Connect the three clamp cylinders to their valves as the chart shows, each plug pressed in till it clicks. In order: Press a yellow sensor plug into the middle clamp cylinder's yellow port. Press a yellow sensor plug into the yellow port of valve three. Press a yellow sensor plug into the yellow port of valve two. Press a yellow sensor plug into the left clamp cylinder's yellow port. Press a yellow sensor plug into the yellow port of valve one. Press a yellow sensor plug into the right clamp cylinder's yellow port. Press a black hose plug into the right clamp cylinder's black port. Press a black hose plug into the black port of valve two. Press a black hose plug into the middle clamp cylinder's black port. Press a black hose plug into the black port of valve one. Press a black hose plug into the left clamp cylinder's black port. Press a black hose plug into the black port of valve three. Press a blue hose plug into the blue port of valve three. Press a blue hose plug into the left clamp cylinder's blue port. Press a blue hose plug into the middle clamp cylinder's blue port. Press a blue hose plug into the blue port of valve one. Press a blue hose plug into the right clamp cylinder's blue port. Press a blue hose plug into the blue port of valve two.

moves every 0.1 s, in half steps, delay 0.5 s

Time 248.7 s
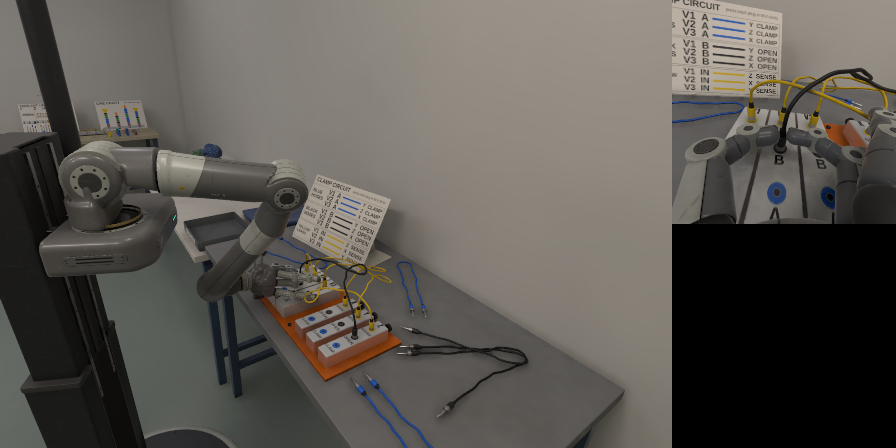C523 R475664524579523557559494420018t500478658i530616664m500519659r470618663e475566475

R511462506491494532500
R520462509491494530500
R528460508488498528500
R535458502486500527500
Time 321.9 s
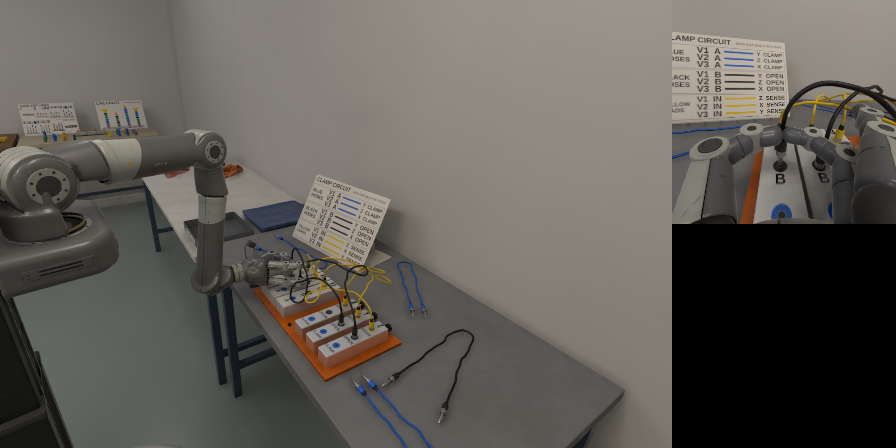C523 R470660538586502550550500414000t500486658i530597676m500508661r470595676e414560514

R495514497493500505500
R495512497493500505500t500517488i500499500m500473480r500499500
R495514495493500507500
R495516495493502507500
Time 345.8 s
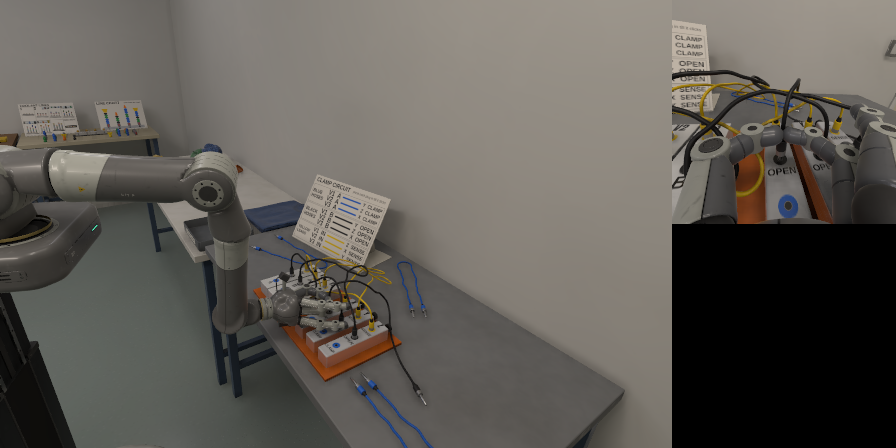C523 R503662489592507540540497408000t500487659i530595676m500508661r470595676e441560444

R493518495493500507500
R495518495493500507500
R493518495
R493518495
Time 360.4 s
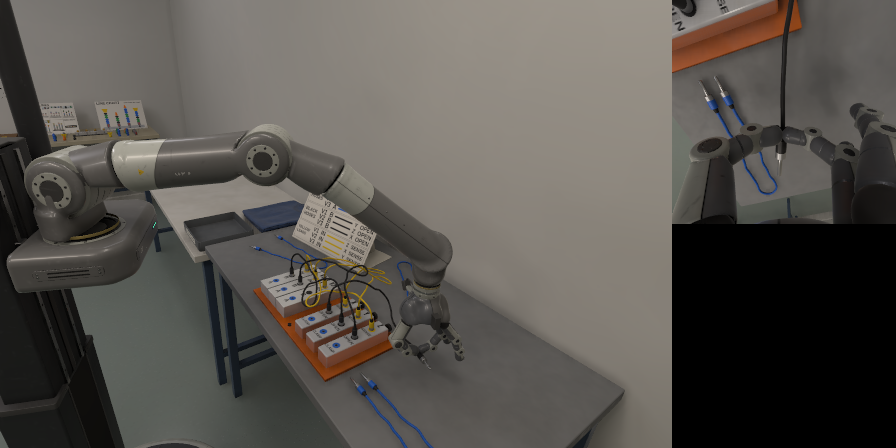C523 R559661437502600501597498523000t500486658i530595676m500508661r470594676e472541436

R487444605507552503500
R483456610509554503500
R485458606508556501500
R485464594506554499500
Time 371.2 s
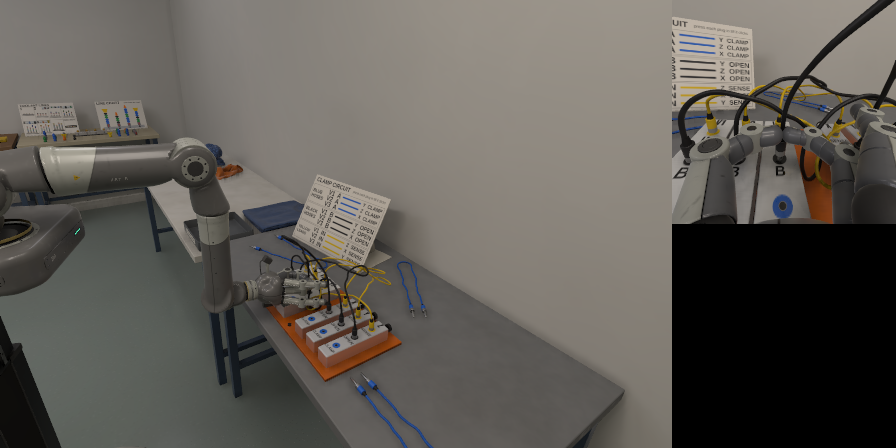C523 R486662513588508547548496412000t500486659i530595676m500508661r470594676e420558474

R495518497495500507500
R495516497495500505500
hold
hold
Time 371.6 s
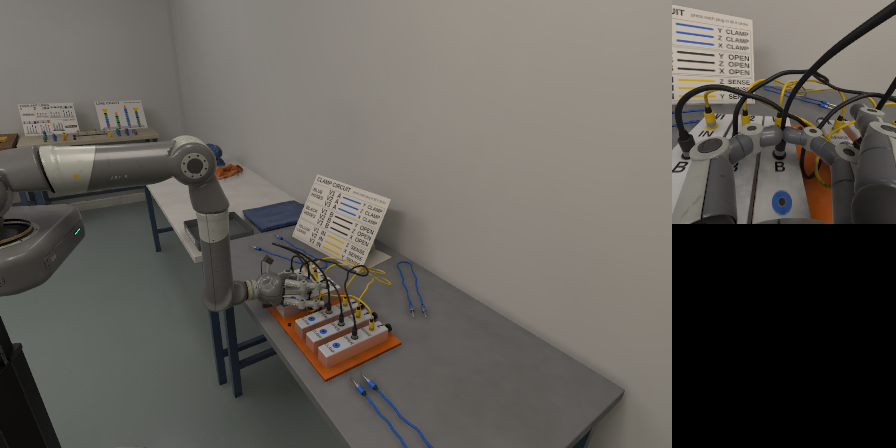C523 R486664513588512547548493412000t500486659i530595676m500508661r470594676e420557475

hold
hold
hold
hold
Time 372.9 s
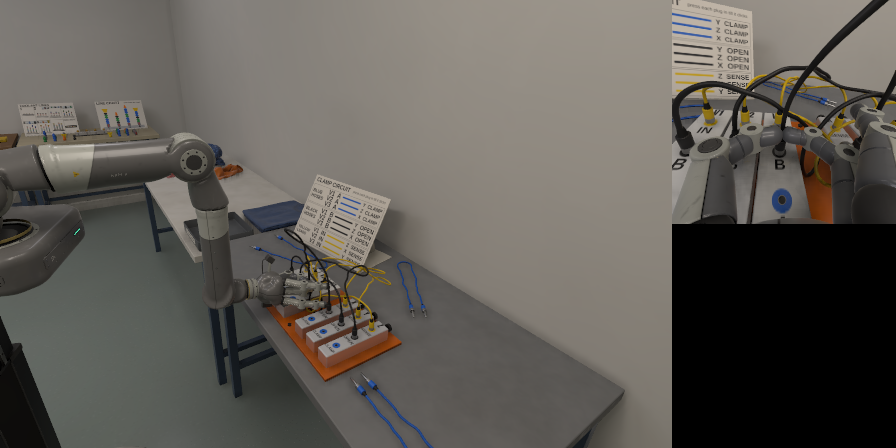C523 R486665514587515546548492412000t500486659i530596676m500508661r470595676e419556476

R435452452492510540500t500499499i500503498r500506495
R434446440493518544500i500503497
R440448431491524546500i500503497
R451456425493530548500i500501499
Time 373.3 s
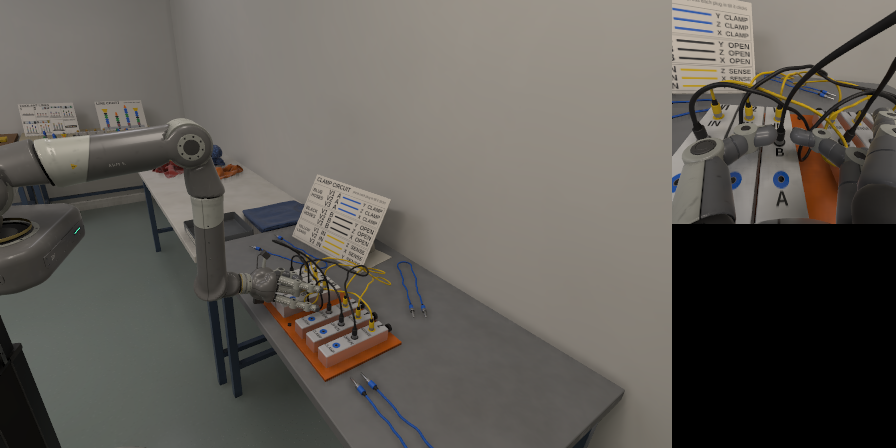C523 R480661510585526545548494413019t500477659i530620661m500520660r470617663e418548477

R463462421495536545500
R471468420497542545500
R476472417501548544500
R480476416505554542500
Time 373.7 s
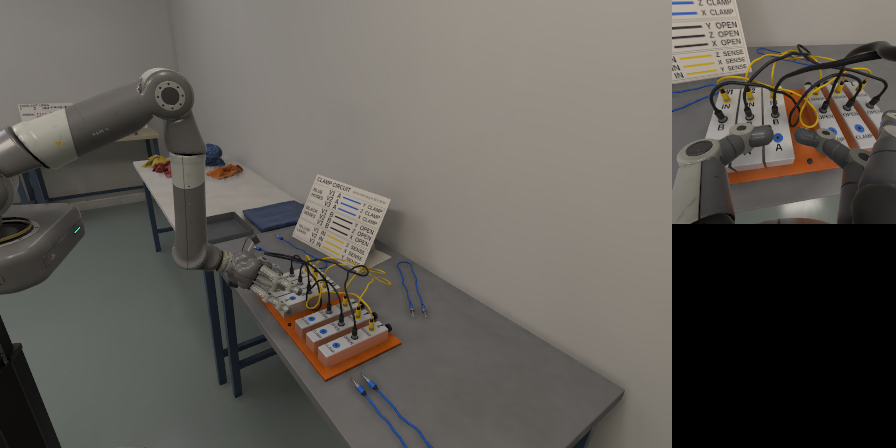C523 R464650496576556532537504407024t500475658i530625657m500523660r470625657e409513472

R482482414509558541500
R488488413510558537500
R494492410512560535500
R495496408513562530500
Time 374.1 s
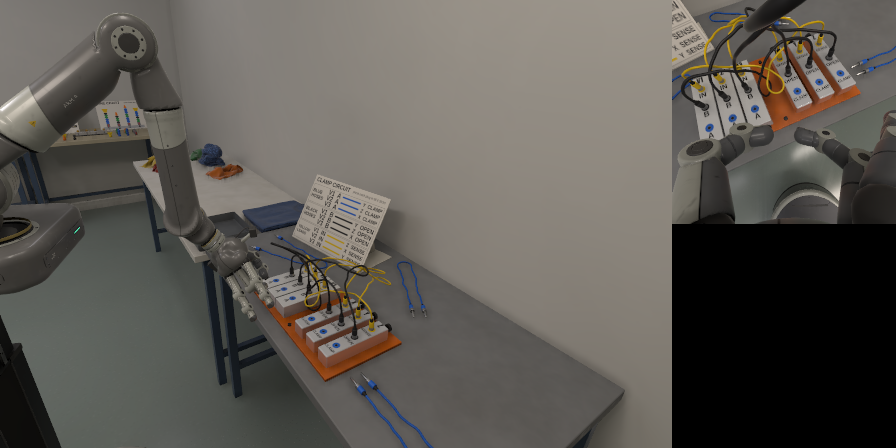C523 R457644477560579511504511401024t500475658i530625657m500523660r470625657e398492461

R497496407512562526500e496508523
R498500409510560525500e505518532
R499500417506554523500e513526532
R499500431503544520500
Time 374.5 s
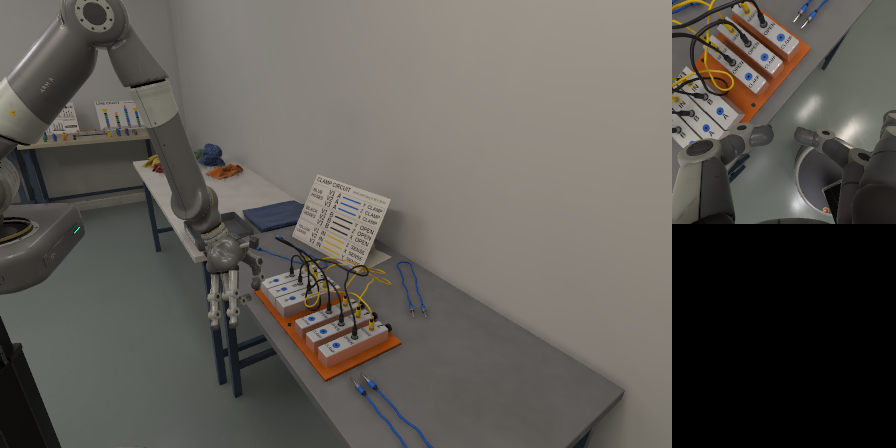C523 R453641458537593496457513410024t500475658i530625657m500523660r470625657e392485457

R499498443501536516500
R499498456500528512500
R499500470499520508500
R499500482501512504500
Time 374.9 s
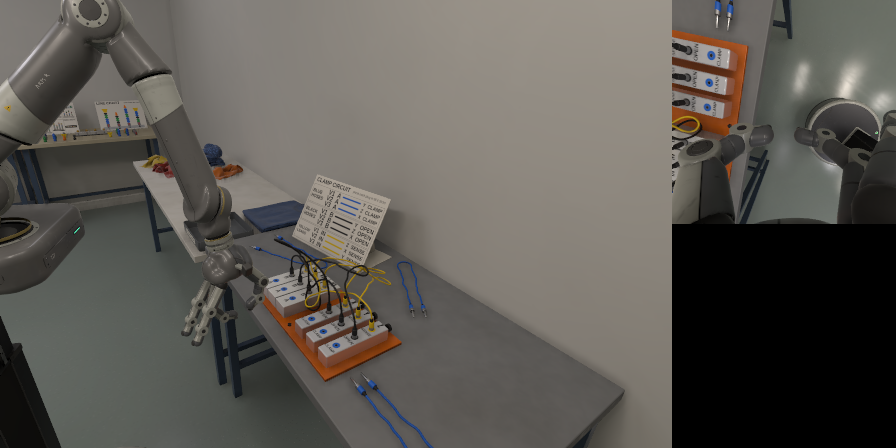C523 R451641440519598493424510436024t500475658i530625657m500523660r470625657e392486459

hold
hold
hold
hold
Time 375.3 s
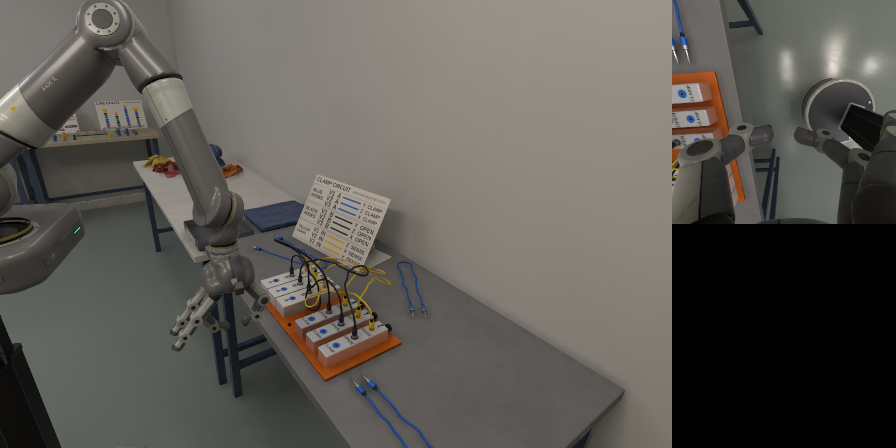C523 R450641429505599491409501459024t500475658i530625657m500523660r470625657e396492463

B499500503
B498500511
B496500521
B495500531
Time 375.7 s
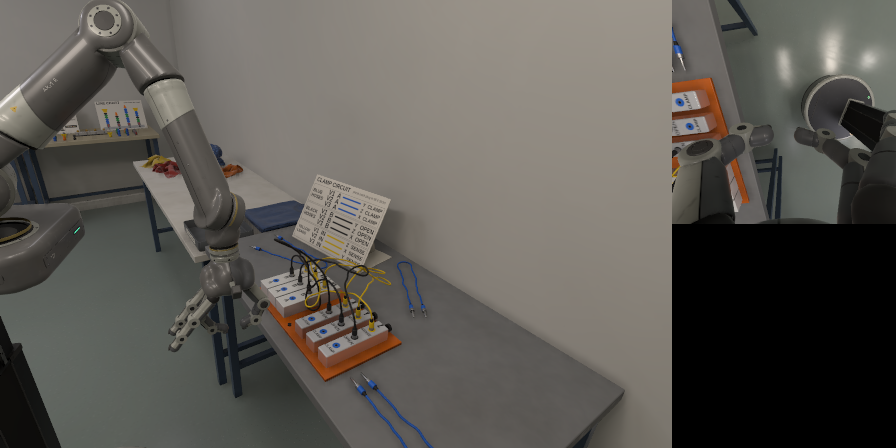C523 R450641428505600491408501460024t500475658i530625657m500523660r470625657e397492463

R498500502 B493500540
B492500548
B490500555
B489499562
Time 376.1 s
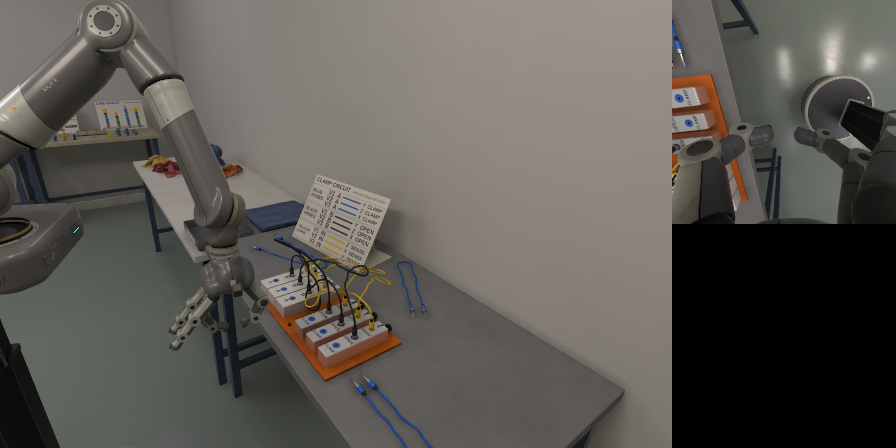C523 R450641430505600491409501458024t500475658i530625657m500523660r470625657e396492464

R500500502 B488499568
B487499572
B486499576
B486499579
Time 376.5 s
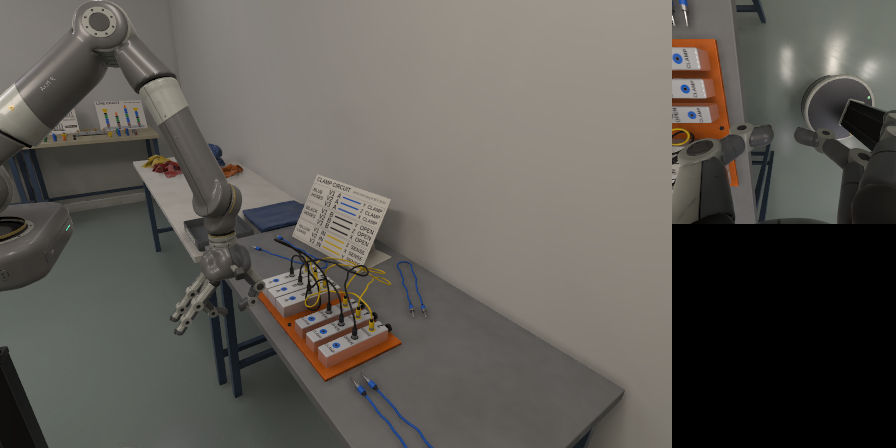C523 R444641446506600492415501447024t500475658i530625657m500523660r470625657e388492471

B486499579
B486499579
B486499578
B486499576
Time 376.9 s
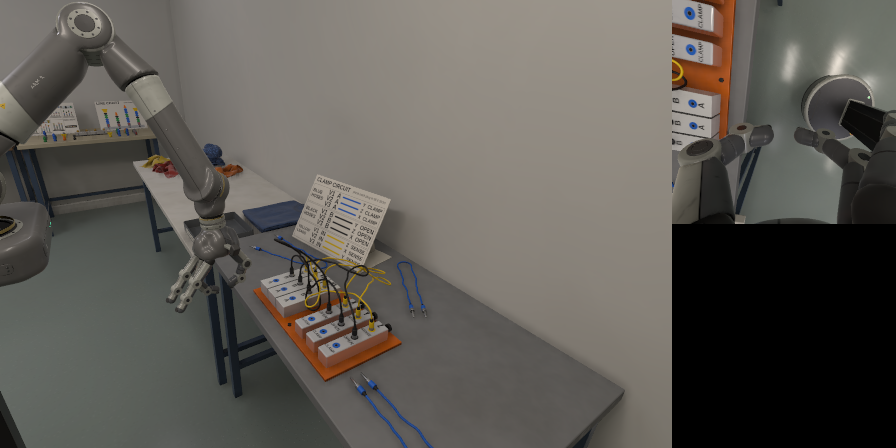C523 R431641470507600493428501430024t500475658i530625657m500523660r470625657e371492482

B487499572
B488499567
B489499561
B490499554
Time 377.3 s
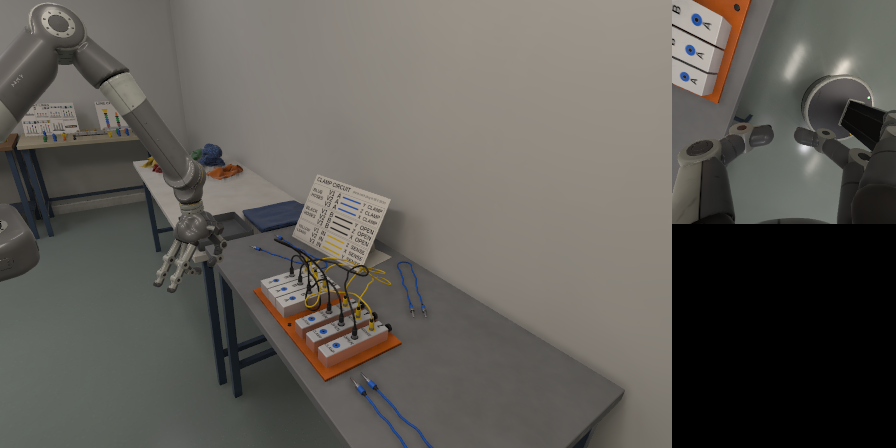C523 R411641493509599495447501415024t500475658i530625657m500523660r470625657e349492491

B492499546
R502500498 B494499538
B495500529
R502500500 B496500519
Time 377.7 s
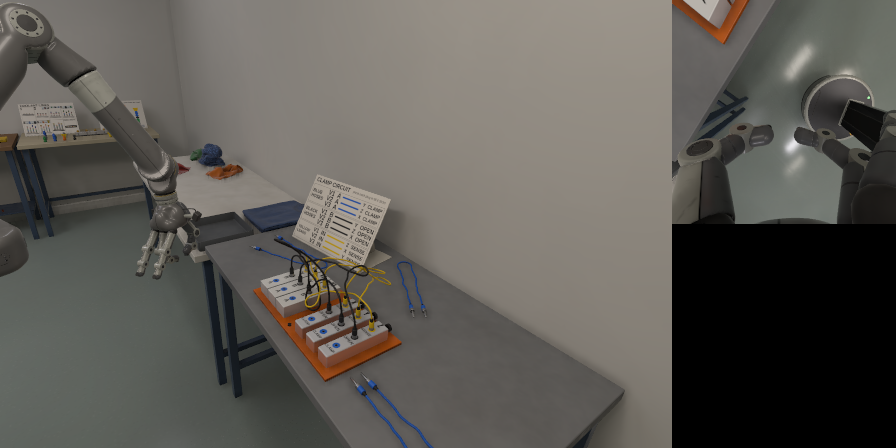C523 R388641509510599497467501406024t500475658i530625657m500523660r470625657e328492493

B498500510
R502500500 B503500503
B514500500
B526500499
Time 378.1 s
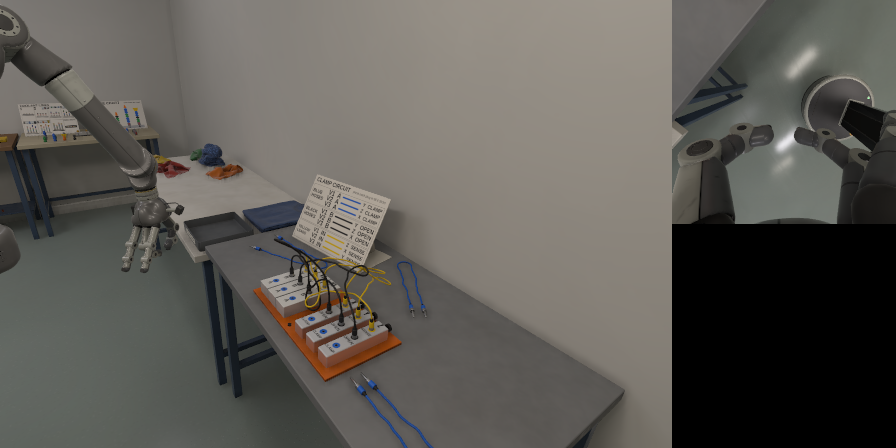C523 R372641516510599499480501402024t500475658i530625657m500523660r470625657e314492492

B538500500
R501502504498500500500 B548500500
B556500500
B561500500
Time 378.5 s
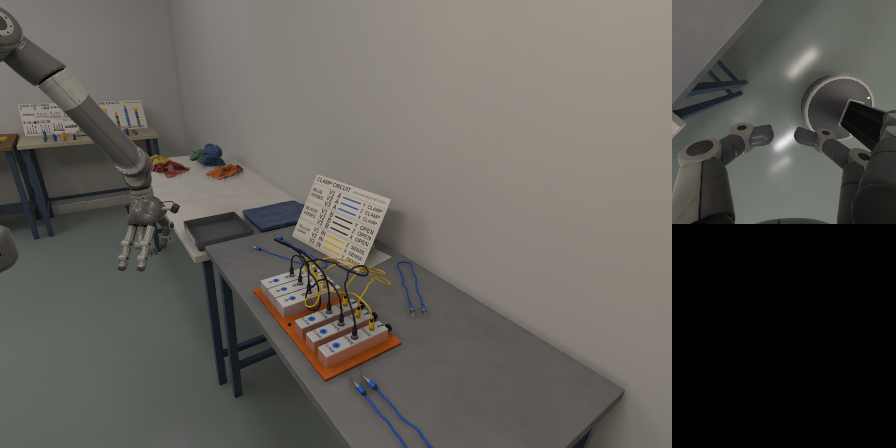C523 R370641517510599499482501402024t500475658i530625657m500523660r470625657e311492492

B562500500
B561500500
B557500499
B550500499
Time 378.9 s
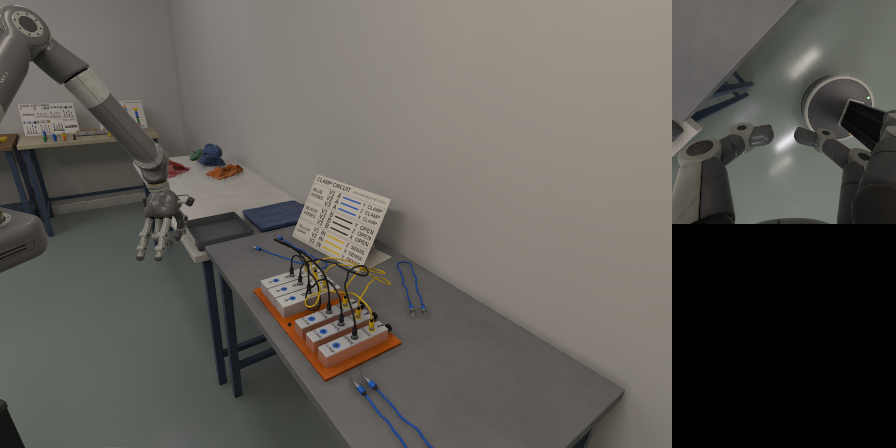C523 R378641538510599499482501402024t500475658i530625657m500523660r470625657e319492513

B540500500
R499498496 B529500500
B516500500
hold
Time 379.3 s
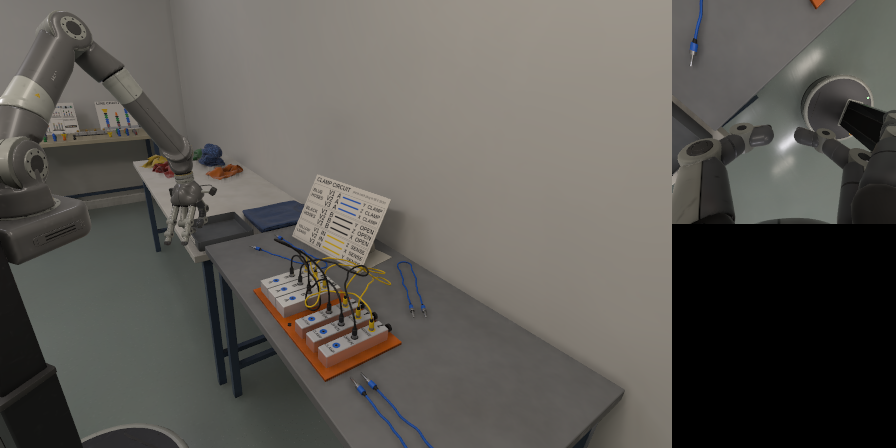C523 R386641560510599499482500402024t500475658i530625657m500523660r470625657e326492532

hold
hold
hold
hold
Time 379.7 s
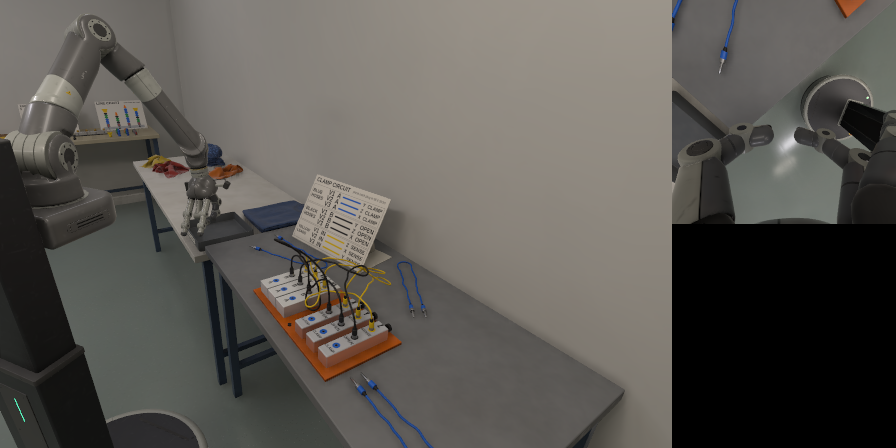C523 R392641575510599498482500402024t500475658i530625657m500523660r470625657e332492549

hold
hold
R512506514500504502500
R527514530500508502500
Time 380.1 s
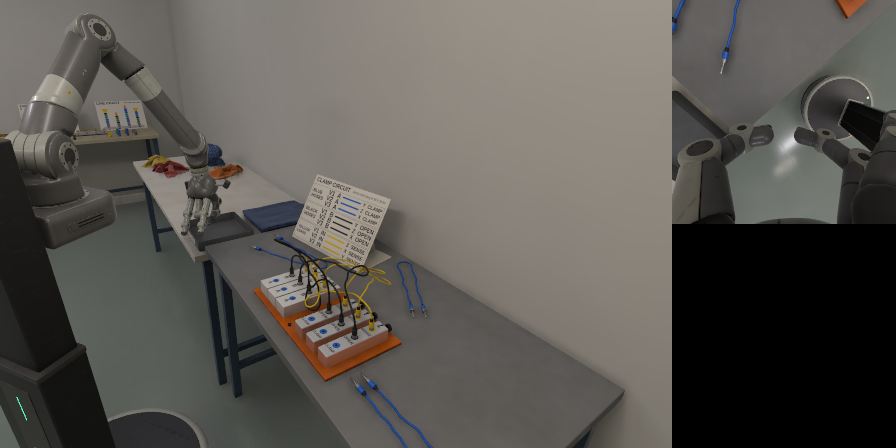C523 R392641575510599499482500402024t500475658i530625657m500523660r470625657e333492550

R542522546501514504500
R552528558503518506500
R564534571503520506500
R574538579505524505500
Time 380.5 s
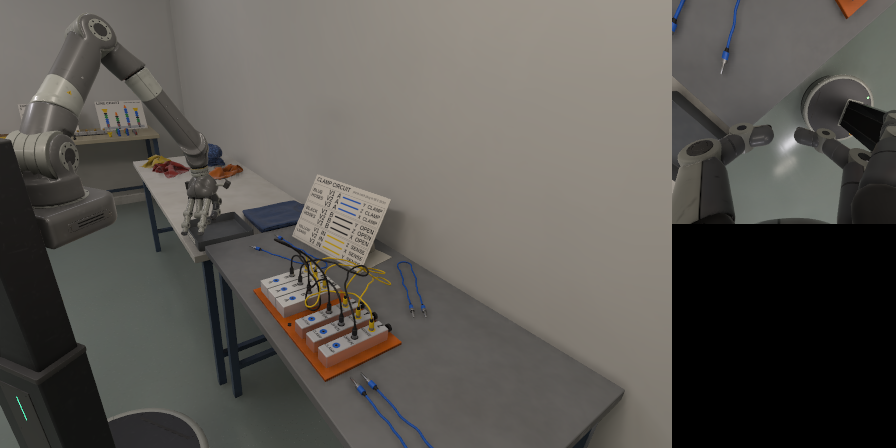C523 R392641575510600499482500402024t500475658i530625657m500523660r470625657e333492550

R574540583507524505500
R569540578507520503500
R559542563507516503500
R547546551504512501500
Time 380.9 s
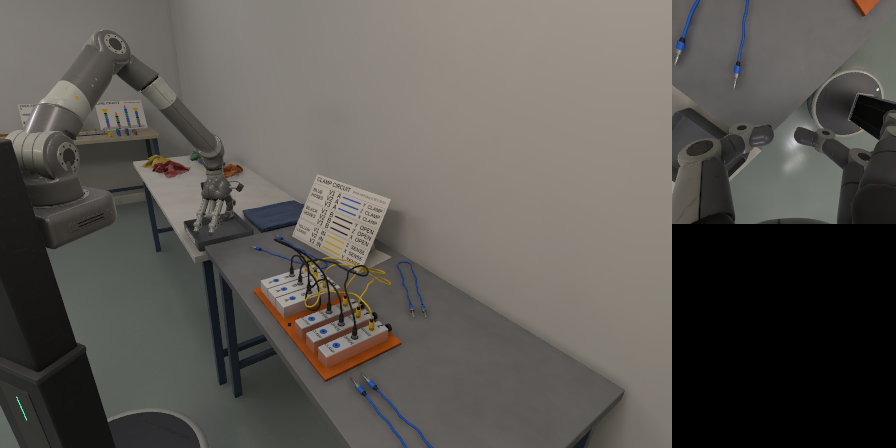C523 R402646586506600498470500404024t500475658i530625657m500523660r470625657e338501557

R534548535502510502500
R520548523502506502500
R510542511500504500500
R505532503500502500500
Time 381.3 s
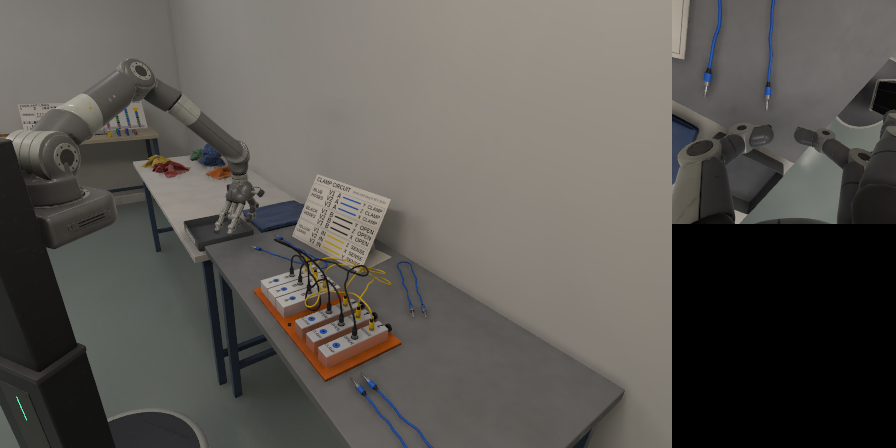C523 R419656605502600500454501411024t500475658i530625657m500523660r470625657e351524568

R502516502
hold
hold
hold
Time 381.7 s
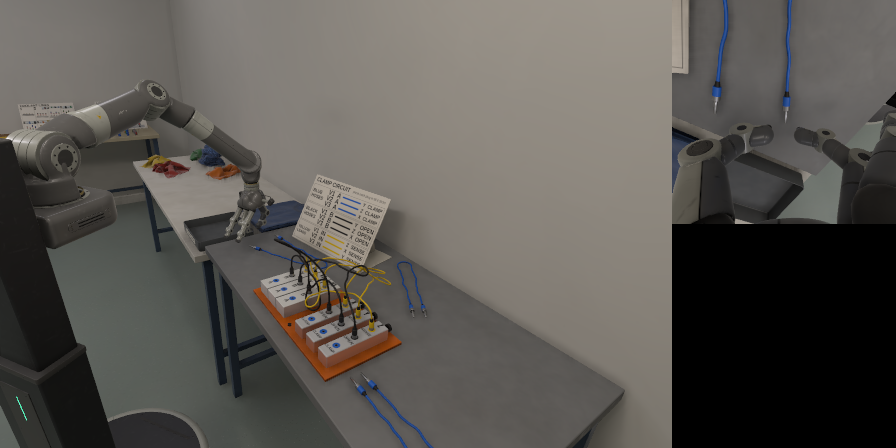C523 R424666611500600500449500414024t500475658i530625657m500523660r470625657e356535570

hold
hold
hold
R507514491498500500500
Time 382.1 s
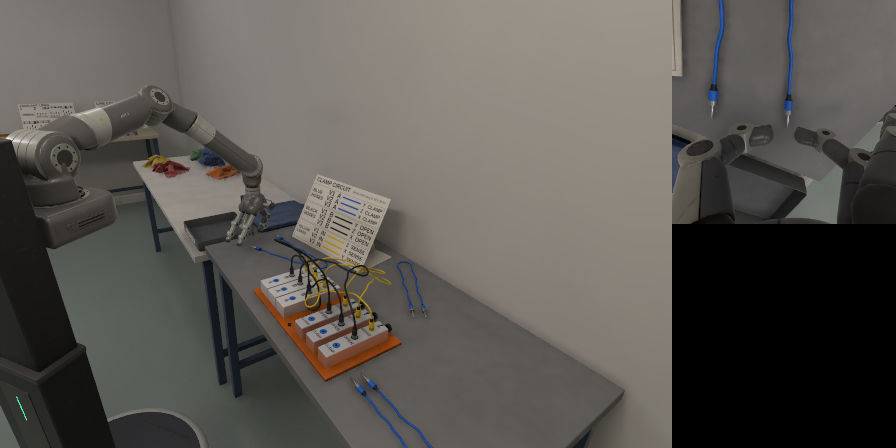C523 R425669611500600500449500414024t500475658i530625657m500523660r470625657e358539570

R515530481498500502500
R522542476498500502500
R525544478498498502500
R517544481
R510544488498500500500
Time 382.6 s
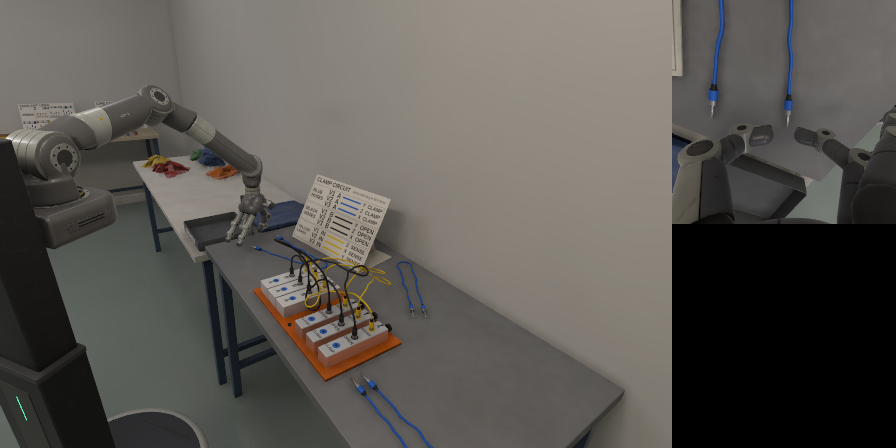C523 R425669611500600500449500414024t500475658i530625657m500523660r470625657e358539570

R505536493
R502524500
R500512500
hold
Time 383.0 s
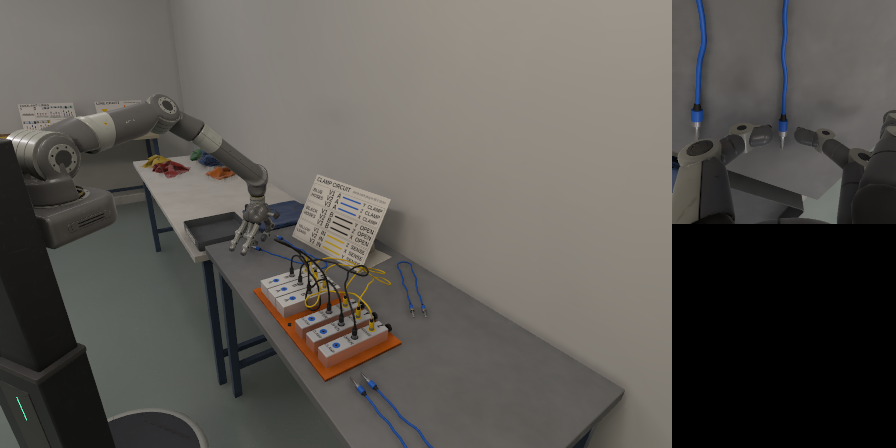C523 R429678606498600498449497414024t500475658i530625657m500523660r470625657e363546569

R500500500
hold
hold
hold
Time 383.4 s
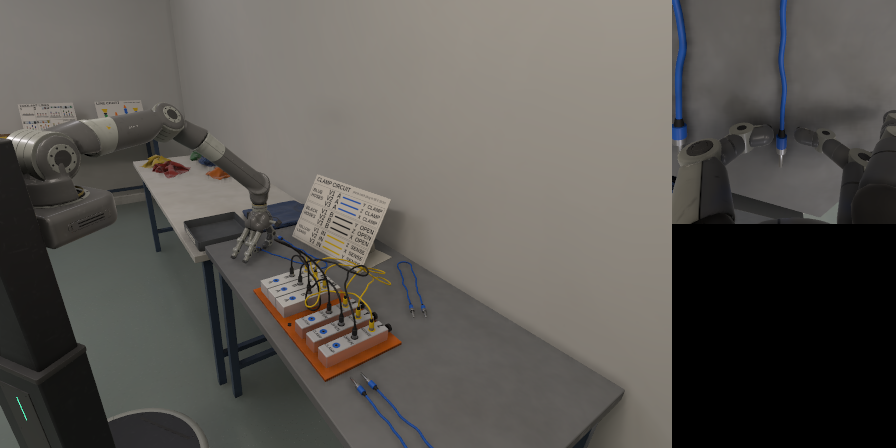C523 R430685605498600497449497414024t500475658i530625657m500523660r470625657e366552569

hold
Rt500505500m500495500
hold
Rm500495500
Rt500504500m500495500
Rm500495500
Rt500503500m500495500
Rt500504500m500495500
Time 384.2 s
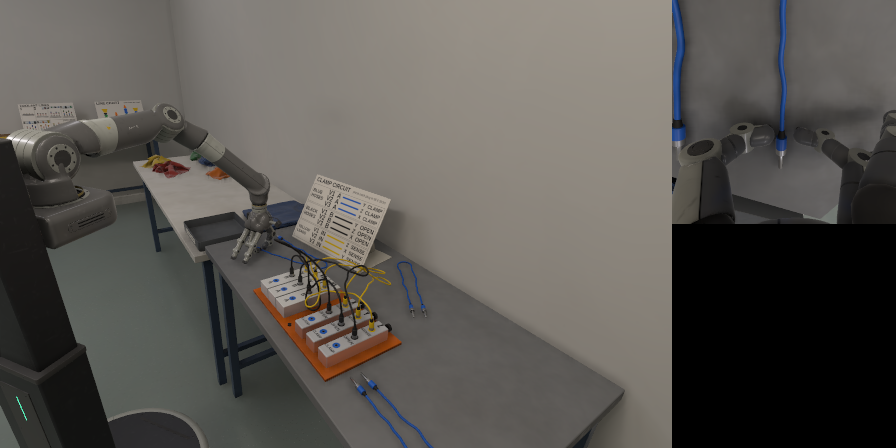C523 R430685605499600497449497414021t500477658i530625657m500521660r470625657e366552569

Rt500504500m500495500
Rt500505500m500495500
Rt500505500m500495500
Rt500505499
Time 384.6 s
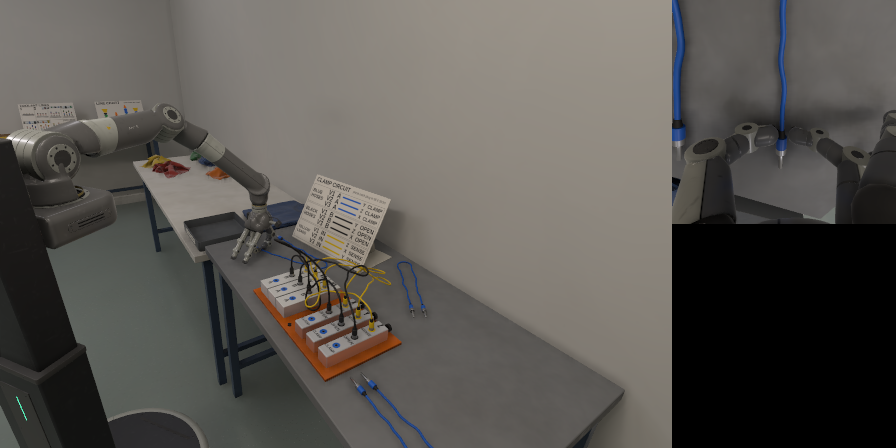C523 R430685605499600497449497414009t500481658i530625657m500514660r470625657e366552569

Rt500505496i500497503m500490494r500497503
Rt500510492i500493506m500481486r500493506
Rt500515489i500493506m500474480
Rt500516489i500492506m500474481r500492506
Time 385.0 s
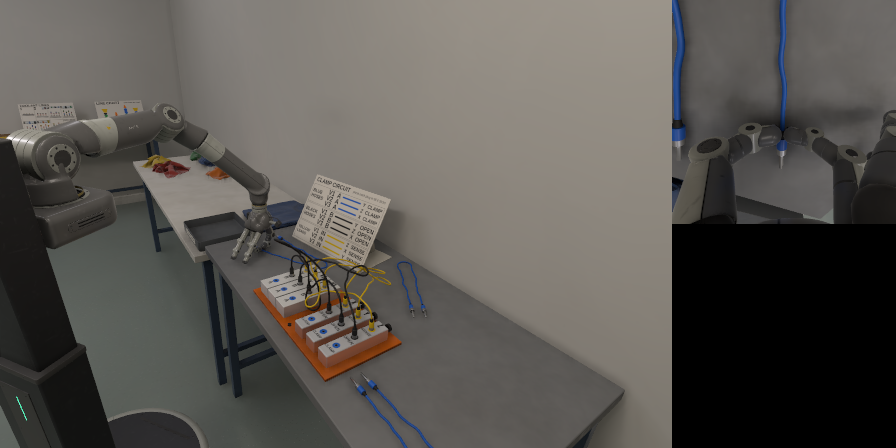C523 R430685605499600497449497414001t500485659i530625657m500510661r470625657e366552569

Ri500492506r500492506
Ri500492506r500492506
Ri500492505m500474481r500492505
Ri500492505r500492505
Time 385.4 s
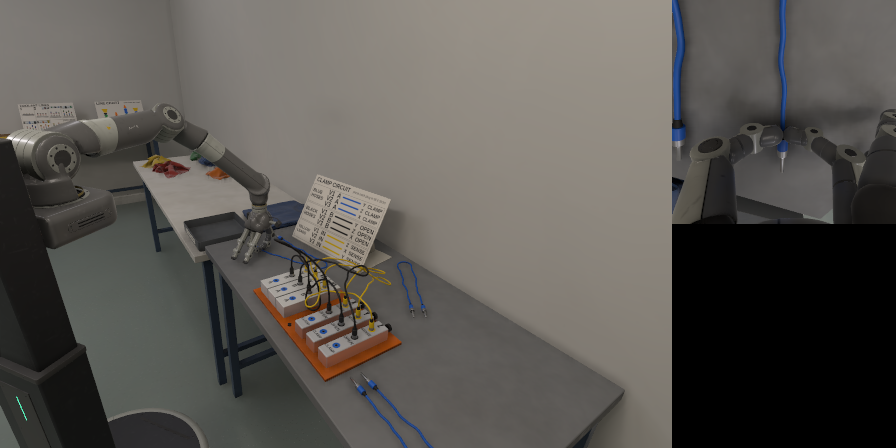C523 R430685605499600497449497414000t500486658i530621661m500509661r470621660e366552569

Ri500492505r500492505
Ri500492505r500492505
Ri500492504r500492505
hold
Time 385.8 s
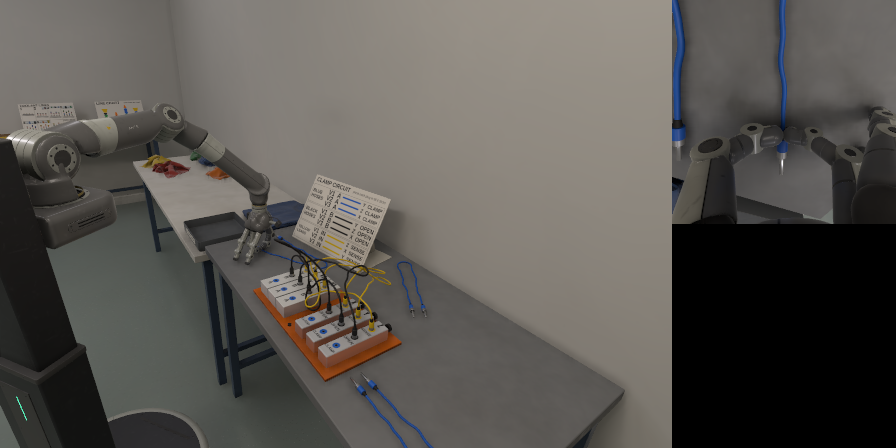C523 R430685605499600497449497414000t500487658i530612667m500509661r470612667e366552569

hold
R502496502i500493503r500496502
R502486502i500492504
R500472502
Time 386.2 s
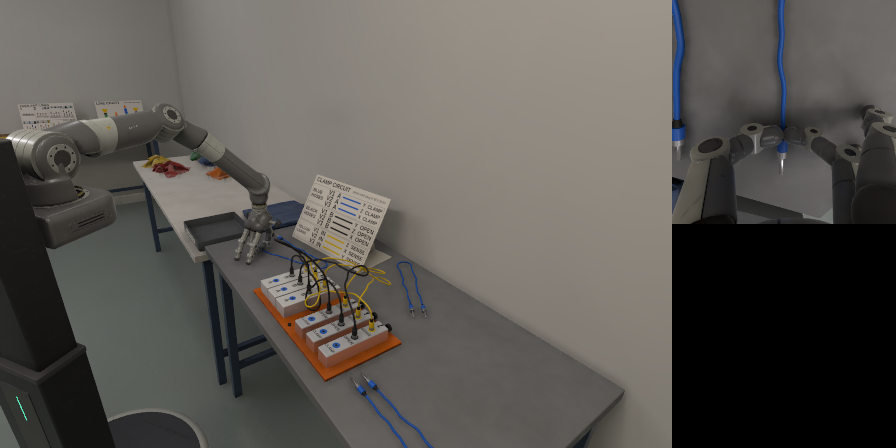C523 R430685605498600497449496414000t500487658i530605671m500509661r470605671e366552569

R500454500r500497501
R500446500
R500446500r500497501
R500454498r500496501
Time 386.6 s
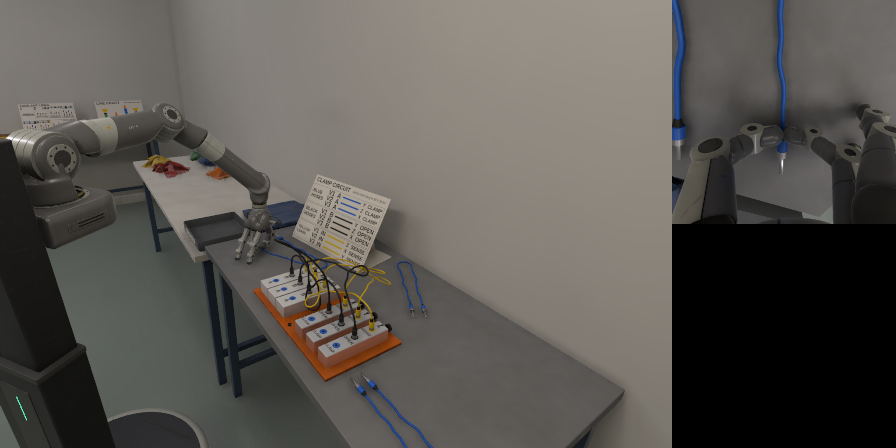C523 R430684605498600497449496414000t500487658i530598675m500509661r470601674e365551569

R500464498
R500478500
R500492500
hold
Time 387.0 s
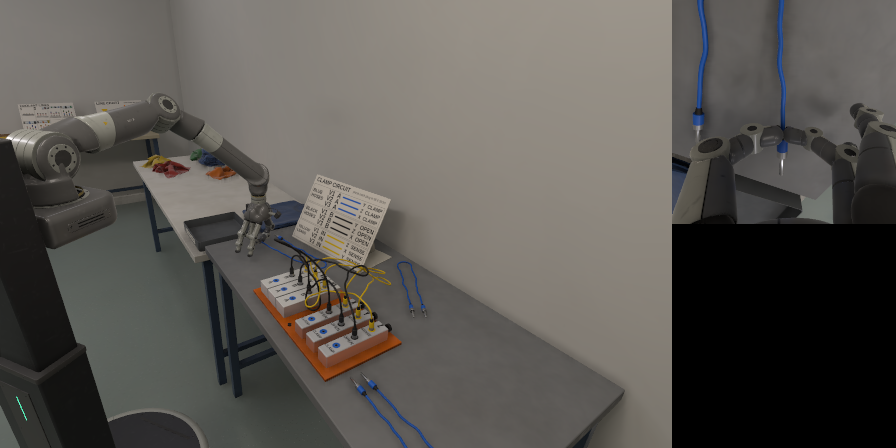C523 R430675605499600498449497414000t500487658i530595676m500509661r470598675e364545569

hold
R504486487500492498500
R508470474501484494500
R512452460502476489500
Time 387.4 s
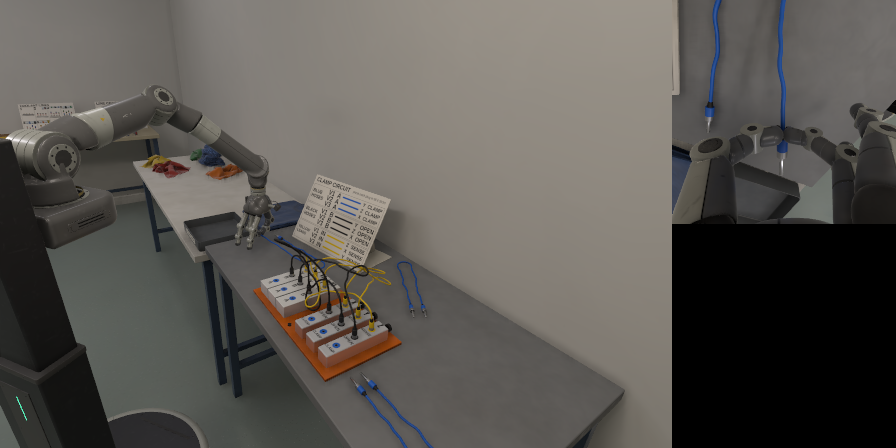C523 R430668605499600497449497414000t500487658i530595676m500509661r470594676e362539569

R515442445502468486500
R520430434503460479500
R522422425502456473500
R523422419501458469500e488388441
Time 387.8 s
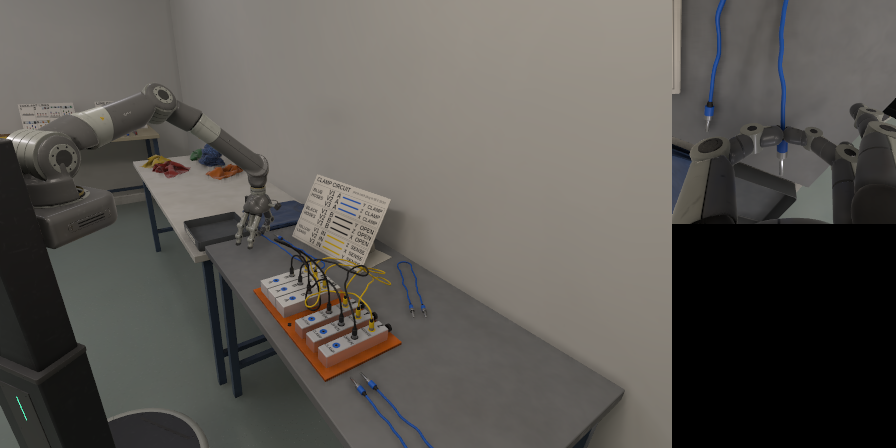C523 R431666603500600497453498412000t500487658i530595676m500509661r470594676e362537568

R521430420501460465500
R519444418496464464500
R517456418494470462500
R516468422494476462500
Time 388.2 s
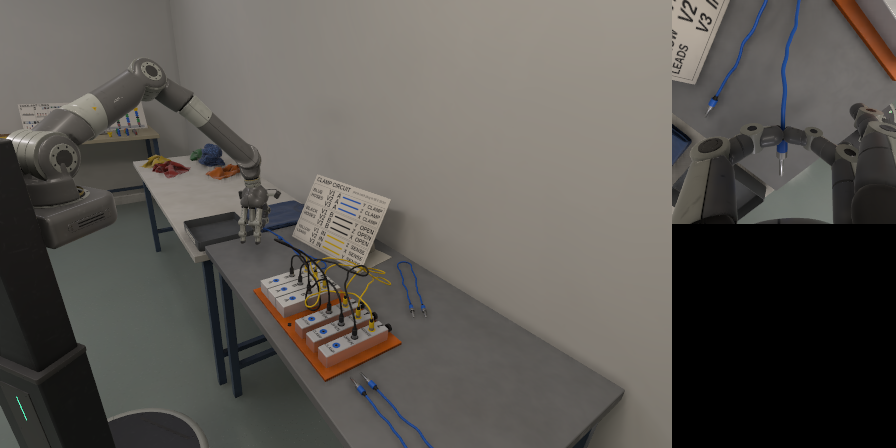C523 R436650588516599503483506402000t500487658i530595676m500509661r470594676e358513561

R516476424492480463500
R521484428492482463500
R524492435496482462500
R527502441501484465500e549516490
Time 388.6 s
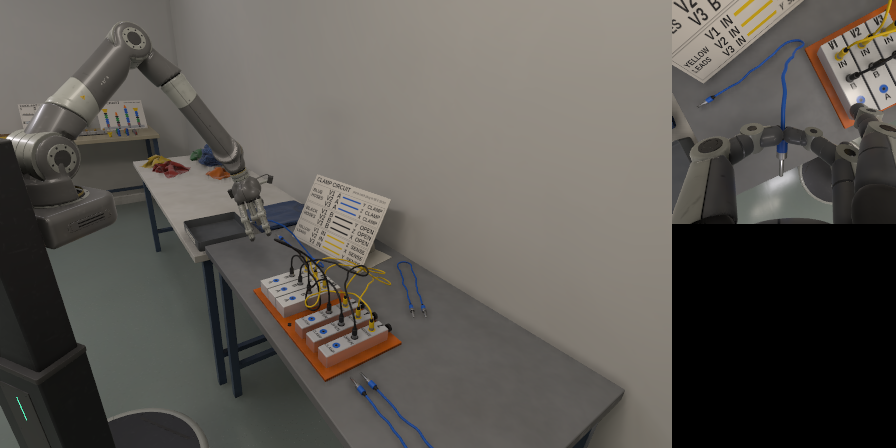C523 R440638572537592509510506401000t500487658i530595676m500509661r470594676e358497549

R531510442503484467500
R532518446507484470500
R530524449512486474500
R526528445515486477500
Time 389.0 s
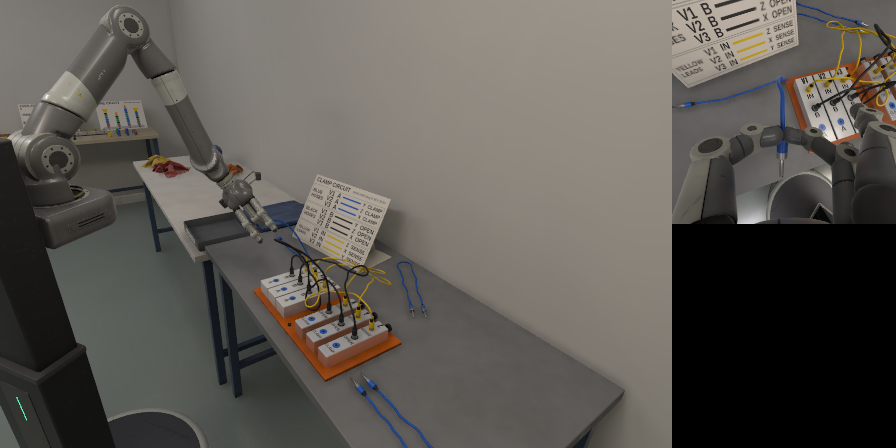C523 R445633554563577513528494404000t500487658i530595676m500509661r470594676e366488535

R521530442515486479500
R516530439517486481500
R514530433519486483500
R517530426519486483500
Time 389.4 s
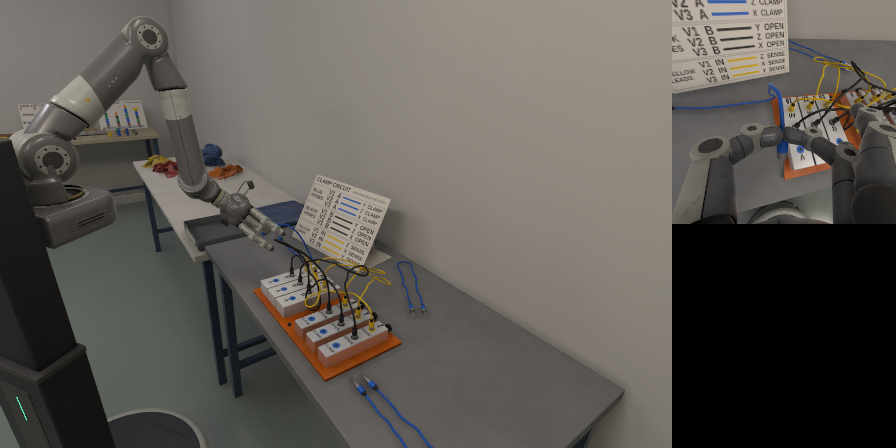C523 R452635543576561525537491408000t500487658i530595676m500509661r470594676e381497535

R523532419521488480500
R539536417522490474500e599618385
R556542418522490470500e585628371
R562544433518494471500e560616383
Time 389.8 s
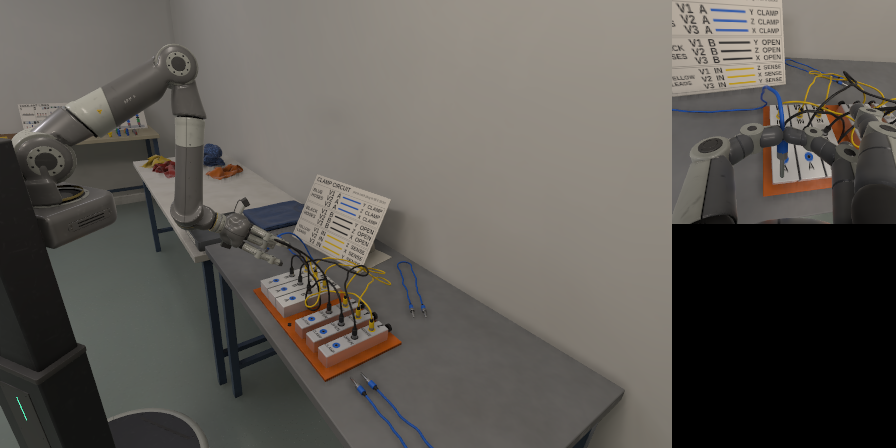C523 R455641530580546539546496411000t500487658i530595676m500508661r470594676e402514528

R559540452514496475500e536594411
R549532476511498482500e519576440
R539524492510498486500e510558460
R530518499506498489500
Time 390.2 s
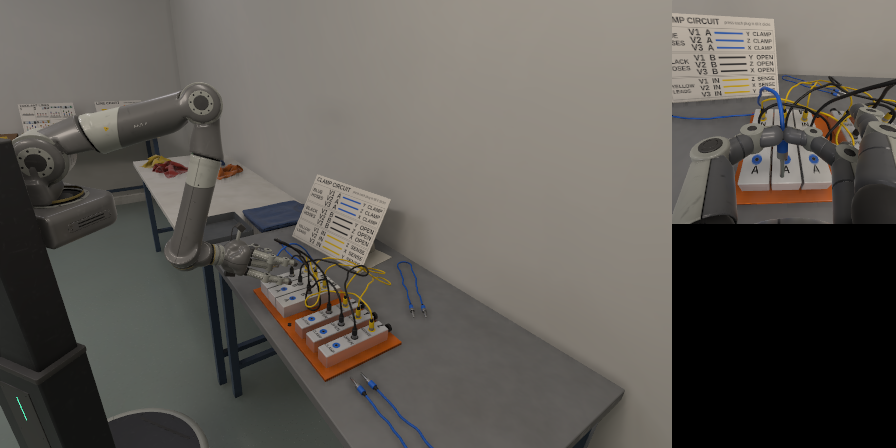C523 R462647515582528550552500415000t500487658i530595676m500508661r470594676e418531512

R521512503505500493500
R511506502504500497500
hold
hold
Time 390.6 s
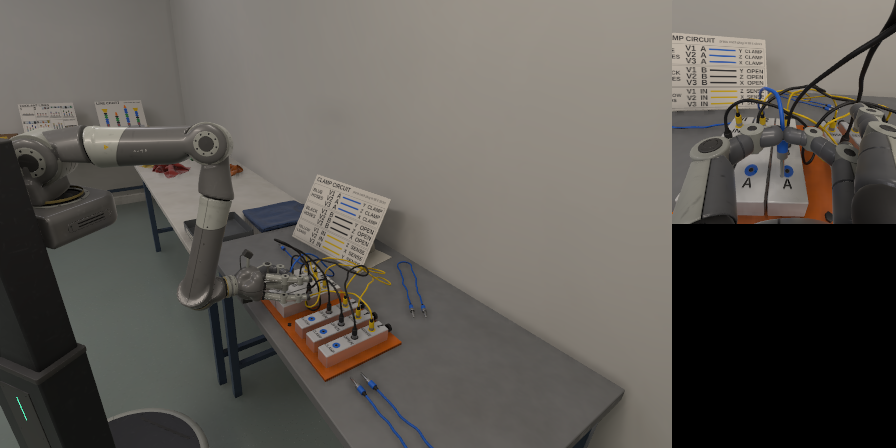C523 R473654507583509555555500416000t500487658i530595676m500508661r470594676e426551493

hold
hold
hold
R500500500
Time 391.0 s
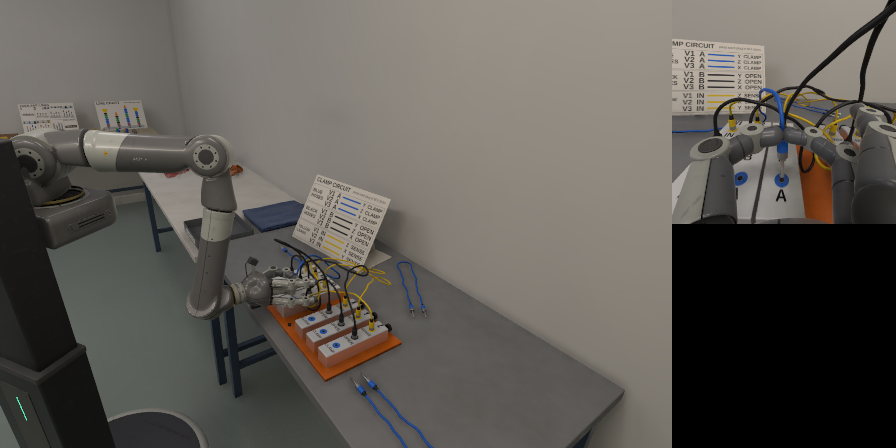C523 R477656508583503556556500417000t500487658i530595676m500509661r470594676e427558489

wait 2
R500502502
R503506504
R503510504
R502510502500502498500
R502510502
R500510500
R498508498
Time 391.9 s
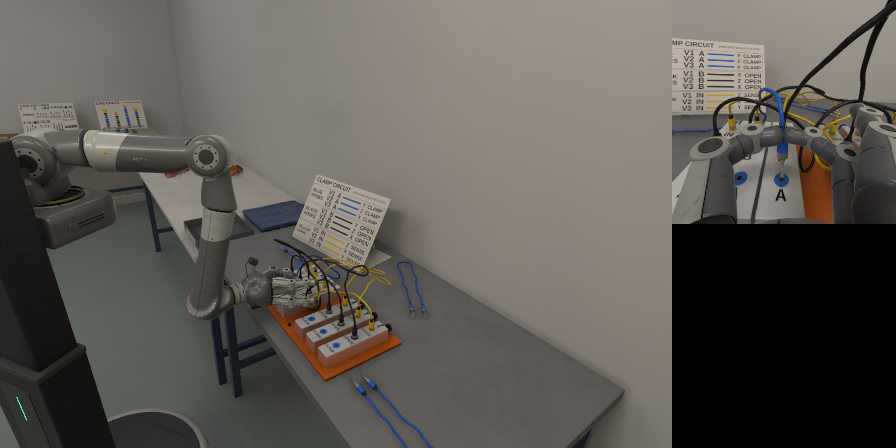C523 R477657508583503556556500417000t500487658i530595676m500509661r470594676e427558489

R495504495
R493502493
R491500493
R489500494
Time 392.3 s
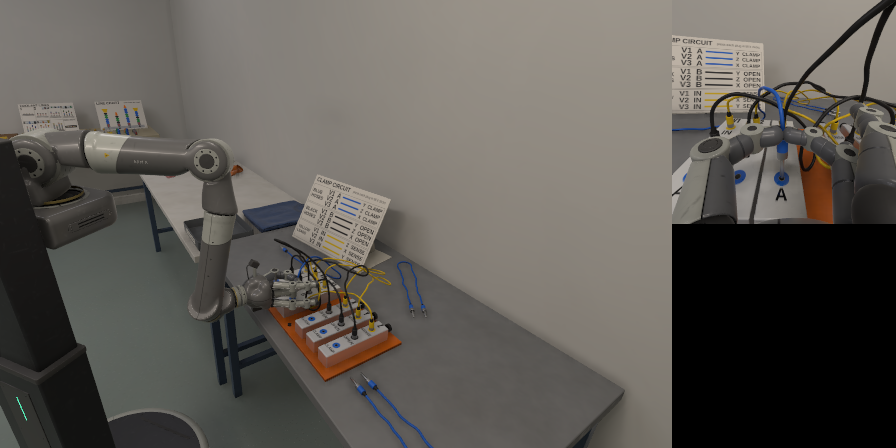C523 R478659508583502555555500417000t500487658i530595676m500509661r470594676e427560489

R489502492
R489502492
R488500490
R488500490e500500500
